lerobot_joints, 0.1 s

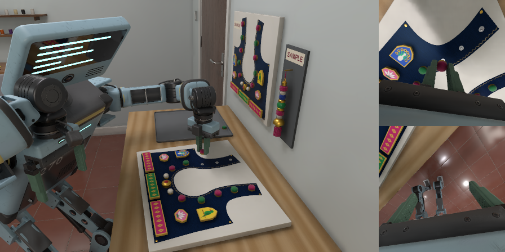R joints 150 52 -76 126 -56 107 -99, 358 -213 218, 0 0 -100, 0 -100 0, 110. L joints 122 45 -75 99 -90 104 -57, 542 246 79, 0 0 -100, 94 -34 0, 22. Torso joints 282. Base. Camera 811 -576 590, -33 84 -43, 93 36 -1
{"right_j1.pos": 150.5, "right_j2.pos": 51.7, "right_j3.pos": -76.4, "right_j4.pos": 125.7, "right_j5.pos": -56.1, "right_j6.pos": 106.6, "right_j7.pos": -99.0, "right_grip.pos": 100, "left_j1.pos": 122.2, "left_j2.pos": 45.1, "left_j3.pos": -74.6, "left_j4.pos": 98.5, "left_j5.pos": -89.7, "left_j6.pos": 103.9, "left_j7.pos": -56.8, "left_grip.pos": 20, "t1.pos": 282.2, "forward.pos": 0.0, "left.pos": 0.0, "turn_left.pos": 0.0}

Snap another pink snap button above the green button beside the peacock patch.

{"right_j1.pos": 150.5, "right_j2.pos": 51.7, "right_j3.pos": -76.3, "right_j4.pos": 125.7, "right_j5.pos": -56.0, "right_j6.pos": 106.6, "right_j7.pos": -98.9, "right_grip.pos": 100, "left_j1.pos": 122.2, "left_j2.pos": 43.8, "left_j3.pos": -74.5, "left_j4.pos": 98.2, "left_j5.pos": -89.8, "left_j6.pos": 103.7, "left_j7.pos": -55.9, "left_grip.pos": 0, "t1.pos": 282.2, "forward.pos": -0.1, "left.pos": 0.0, "turn_left.pos": 0.0}
